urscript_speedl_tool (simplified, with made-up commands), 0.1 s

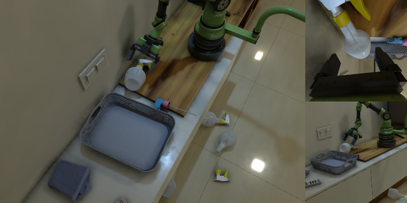R -52 793 658, -44 76 -48, 86 20 -47, 94. Camera 1335, 0 86 51, 100 0 0

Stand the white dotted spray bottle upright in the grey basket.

speedl(in_tool([0.022, -0.001, 0.079, -0.19, 0.03, 0.07]), a=5)
rq_move(1)
